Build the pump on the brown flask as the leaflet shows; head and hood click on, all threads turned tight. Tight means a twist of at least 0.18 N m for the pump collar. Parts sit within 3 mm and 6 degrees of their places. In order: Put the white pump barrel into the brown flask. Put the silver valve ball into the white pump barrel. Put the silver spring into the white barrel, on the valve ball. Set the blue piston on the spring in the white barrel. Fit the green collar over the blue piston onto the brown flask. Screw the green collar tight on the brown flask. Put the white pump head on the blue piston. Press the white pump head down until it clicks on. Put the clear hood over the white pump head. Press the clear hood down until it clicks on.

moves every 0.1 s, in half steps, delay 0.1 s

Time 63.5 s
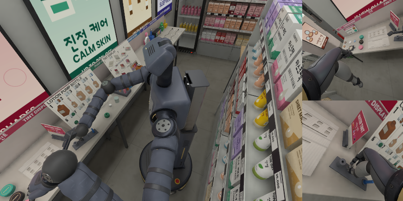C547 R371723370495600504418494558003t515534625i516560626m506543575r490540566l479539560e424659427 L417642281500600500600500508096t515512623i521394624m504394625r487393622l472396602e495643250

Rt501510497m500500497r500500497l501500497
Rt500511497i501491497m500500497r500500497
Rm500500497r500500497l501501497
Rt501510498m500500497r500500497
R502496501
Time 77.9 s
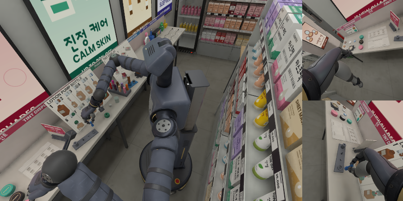C547 R391703393494600497412493453000t515538624i516558625m507544565r490541558l479541552e431641484 L417642281500600500600500508096t515512623i521394624m504394625r487393622l472396602e495643250

R534442585500526500500
R534444585500526500500
R534446585501524498500i502487495r499502499
R536450586501524498500
R537454589501526498500
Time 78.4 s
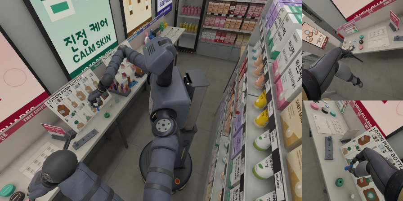C547 R400688415494600498404493474000t515538624i516558625m507545563r490542556l478542551e445634502 L417642281500600500600500508096t515512623i521394624m504394625r487393622l472396602e496642250

R536458592503526499500
R533462594503526499500
R530468597501526498500
R527472600501526498500
R524476603500526500500
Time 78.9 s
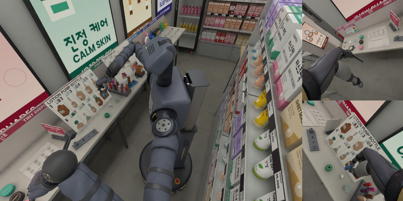C547 R410677440494600499400494498000t515538624i516558625m507545563r490543556l478542551e466633517 L417642281500600500600500508096t515512623i521394624m504394625r487393622l472396602e496642250

R522482602502526501500
R525486605503526499500
R529490607501526498500
R535494607500526500500e607540512
R541498607500526500500e604548502
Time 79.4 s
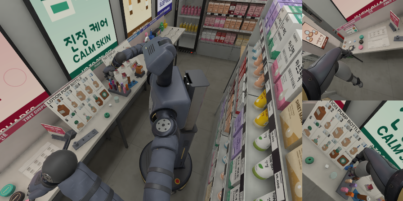C547 R417672467494600501403494522000t515538624i516558625m507545563r490543556l478542551e493639525 L417642281500600500600500508096t515512623i521394624m504394625r487393622l472396602e496642250

R549500604500526500500e601548493
R553502599502526501500e600544488
R558504592503528499500
R557504587501528498500
R551504587500528500500e578530474
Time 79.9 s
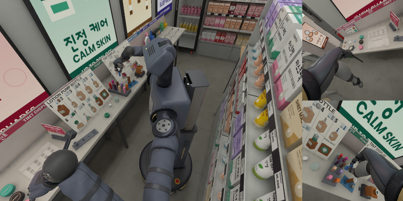C547 R431673494494600502411494545000t515538624i516558625m507545563r490543556l478542551e520652523 L417642281500600500600500508096t515512623i521394624m504394625r487393622l472396602e495643250

R550508589503526499500e568528472
R547510592503524499500e562524472
R544512595500524500500e551520472
R541512596500524500500t503512496e546514474
R538512598502524501500e536510477
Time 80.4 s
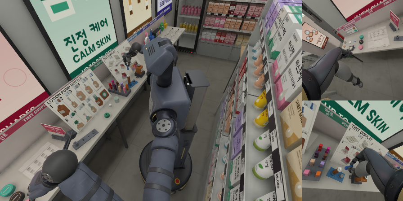C547 R444675519495600503424494565000t515538624i516558625m507545563r490543556l478542551e538659516 L417642281500600500600500508096t515512623i521394624m504394625r487393622l472396602e495643250

R538514598502524501500e529508481
R540518598500526500500e523506485
R540518598501526498500e514504490
R539518596503526499500e512504492
R534524585502522501500e509504493
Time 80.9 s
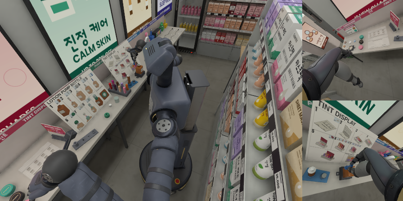C547 R455679545497600504441495581000t516538624i516558625m507545563r490543556l478542551e546661511 L417642281500600500600500508096t515512623i521394624m504394625r487393622l472396602e495643250

R528530573502520501500e506504496
R519532546500512500500e504508495
R508526520
R500516504
R500506500502502501500
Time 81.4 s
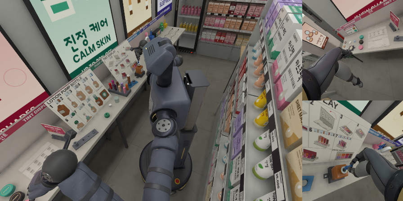C547 R461686561497600505453495588000t516538624i516557625m507545563r490543556l478542551e547662509 L417642281500600500600500508096t515512623i521394624m504394625r487393622l472396602e495643250

R501500498
hold
hold
hold
R501504498497498497500
R503510499494498493500
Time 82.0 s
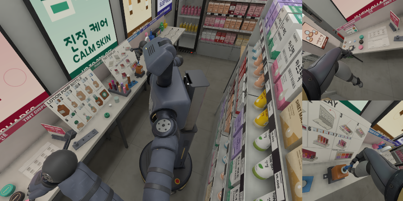C547 R461687561497600505454494588000t516538624i516557625m507545563r490543556l478542551e548662509 L417642281500600500600500508096t515512623i521394624m504394625r487393622l472396602e495643250

R503512499493500495500
R503512499495502496500t500512496
R501510498
R500510500
hold
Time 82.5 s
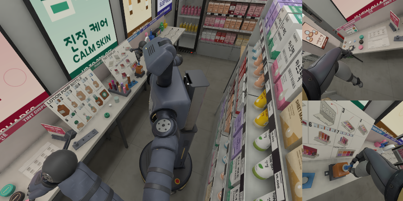C547 R462690560501600501453500588000t516538624i516558625m507545563r490543556l478542551e547661510 L417642281500600500600500508096t515512623i521394624m504394625r487393622l472396602e495643250

hold
hold
R500504500
R500508500
R500512500
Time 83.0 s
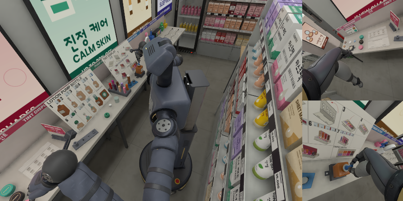C547 R462691560501600501453499588000t515538624i516558625m507545563r490543556l478542551e547661510 L417642281500600500600500508096t515512623i521394624m504394625r487393622l472396602e495643250

R502514501t501509497i501490496
Rt500503499i500497499
Rt500499500i500501500
Rt500498500i500502500e498508499
R501502503500502500500t500497500i500503500
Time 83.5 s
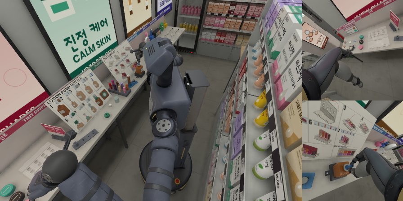C547 R462693560501600501453499588001t515536624i516559625m507545563r490543556l478542551e547661510 L417642281500600500600500508096t515512623i521394624m504394625r487393622l472396602e495643250

R500486500503502503500t500496500i500504500
R501470498505500504500t500494500i499505500m500499505r500498504l500499502
R501466498507498505500m500499504r500499503l501498505
R500470500505498504500m499499508r500498507l500499504e501502498
R495482509r500500504e492504504
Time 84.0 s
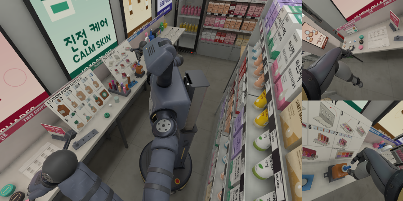C547 R462687560498600505454495588010t515530624i515565625m507544567r490542559l479540554e548662509 L417642281500600500600500508096t515512623i521394624m504394625r487393622l472396602e495643250

R487496519m500501504r500500504l500500502
R485500522m500500502r500500502
R489502517m500500502r500500502l500500502
R495506509m500500502r500500502
R499510502502500501500m500500502l500500501
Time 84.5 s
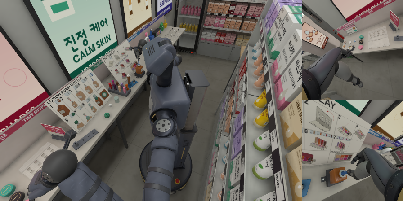C547 R459686564497600505453494588010t515529624i515565625m506543573r490541564l478540558e545661511 L417642281500600500600500508096t515512623i521394624m504394625r487393622l472396602e495643250

R501514498r500499501
R504518495r500499501l501500501
R503526497
R503530499l501499501e505512493
R501530503e502514494
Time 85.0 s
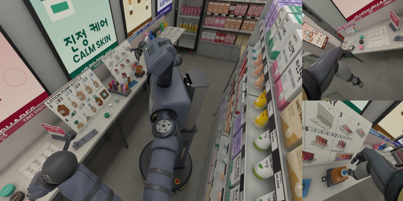C547 R460690563497600506453493588009t516530624i515565625m507543574r490540566l479540559e546661511 L417642281500600500600500508096t515512623i521394624m504394625r487393622l472396602e495643250

R501528503t499497501
R503528503
hold
Rt500493502
hold
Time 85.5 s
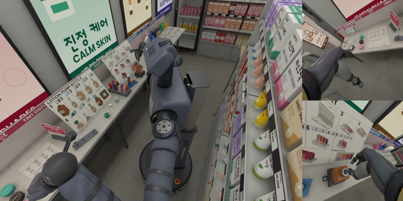C547 R460690563496600506453493588007t515533623i515565625m507543574r490540566l479539559e546663510 L417642280500600500600500508096t515512623i521394624m504394625r487393622l472396602e495643250

Rt500492502
R502526507t500491502
R501518509
R498508510t500490502
R498498510t499491502
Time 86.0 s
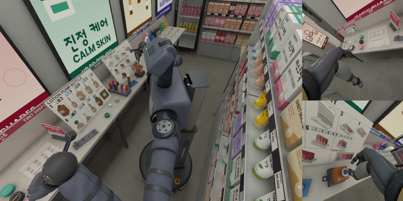C547 R460690563497600505453494588009t515530624i515565625m507543574r490540566l479539559e546662510 L417642280500600500600500508096t515512623i521394624m504394625r487393622l472396602e495643250

R500492504t499492502
R505484491t499495501
R510480480t500502500e507504494
R512480479t500506499
R510486485t500506499
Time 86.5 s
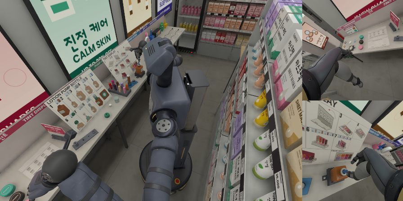C547 R461687562497600506453494588016t515523626i515565625m507543574r490540566l479539559e546662510 L417642281500600500600500508096t515512623i521394624m504394625r487393622l472396602e495643250

R505494491t500504499
hold
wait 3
Rt500499500i500502501m500500501
Rt500491502i500512503m499501512
Rt500476502i502524502m498510532
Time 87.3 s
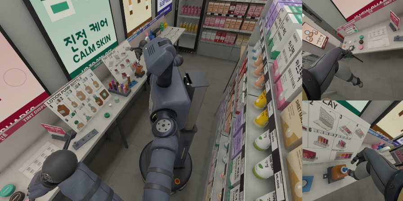C547 R462686560497600506453494588011t515528624i515566626m507543574r490540566l479539559e548662509 L417642281500600500600500508096t515512623i521394624m504394625r487393622l472396602e495643250

Rt500466499i506532498m497537546
Rt500469497i506528496m500558537
Ri506517497m502548518
Rm503530502
Rm501511499
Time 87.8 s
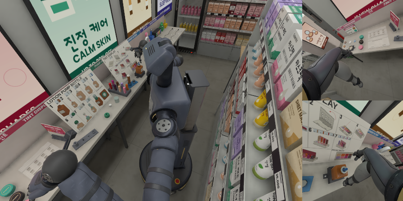C547 R462686560497600506453494588095t515490624i522605625m505595627r490540566l479539559e548662509 L417642281500600500600500508096t515512623i521394624m504394625r487393622l472396602e495643250

Ri501500500
hold
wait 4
R500480500500496500500t500511502i500491501m500494500
R498464495500492500500t500517502i500485501m500488500e493494506
R487460467498484499500t500516501i500486500e493494506
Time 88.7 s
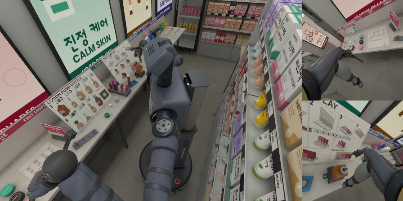C547 R462684560497600506452494588096t515490623i524603625m506605626r490540566l479539559e548661510 L417642281500600500600500508096t515512623i521394624m504394625r487393622l472396602e495643250

R473468435499478497500t500511500i500489500m500489500e493496506
R464484412501476498500t500504500i500495500m500489500e494496504
R459498404500476500500t500506500i500494500m500489500e492500504
R460506402498478499500t500505500i500498500m500501500e489500507
R460508402498478499500t501515499i500494500m500499499r500500498l500500499e483496511
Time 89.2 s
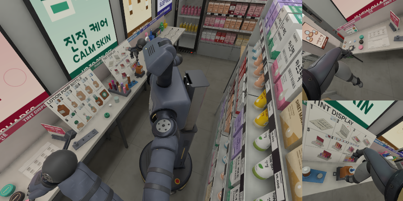C547 R454678543497600505437494577063t515508625i524585625m506586626r490540566l479539559e546660511 L417642281500600500600500508096t515512623i521394624m504394625r487393622l472396602e495643250

R460508402498480499500t501500500i500499500m500498499r500500499l500500501e475492516
R458506401499480497500t501509499i500493500m500490499r500500498l500500499e468490522
R459504404499478497500t499494500i500501500m500497500r500500501l500500501e461488524
R456502405498476499500t499496500e454484526
R453502408496478499500i500503500e438480530
